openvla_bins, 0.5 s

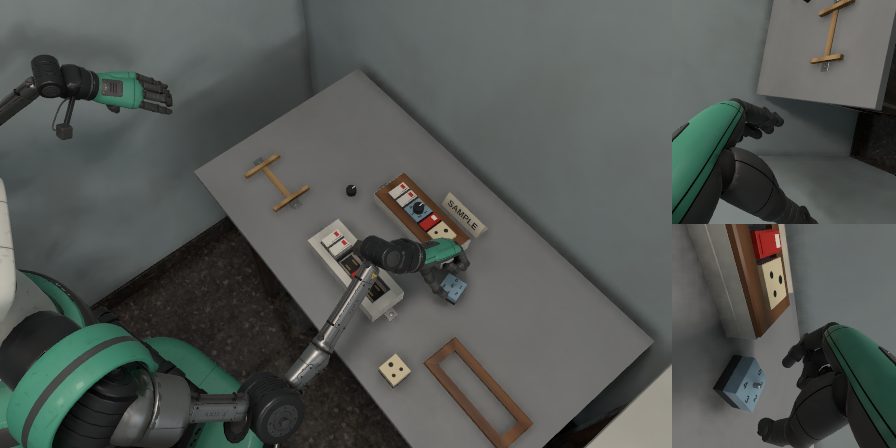R 240 113 1176, 53 70 48, 61 -71 36, 39, tips 15 10 124, 15 84 125, 6 44 74, -10 40 66, -21 39 60. L -432 -256 1275, 5 5 100, -100 2 5, 96, tips 15 12 123, 21 -106 124, 4 -106 125, -13 -107 122, -28 -104 102. Base. Camera 1169, -5 -47 -88

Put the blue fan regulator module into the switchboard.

129 130 132 128 128 128 104 128 128 128 128 128 128 128 128 128 128 128 128 128 128 128 128 128 128 128 128 128 255 128 128 128 128 128 128 128 128 128 128 128 128 128 128 128 128 128 128
